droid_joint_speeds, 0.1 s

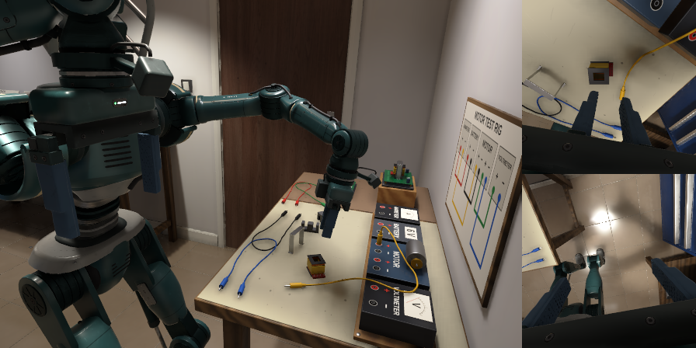R joints 136 64 -107 107 -64 108 -135, 374 -314 357, 0 0 -100, 0 -100 0, 110. L joints 99 22 -111 67 114 -81 57, 542 131 133, -16 -8 -98, 30 -95 3, 30. Torso joints 424. Base. Camera 639 -561 500, -34 88 -32, 93 36 1

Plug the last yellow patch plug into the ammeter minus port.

[0.00, 0.00, 0.00, 0.00, 0.00, 0.00, 0.00, 0.00, -0.50, -0.53, 0.16, -1.05, 0.44, -0.56, -0.22, 0.73, 0.000, 0.000, 0.000, 0.00]
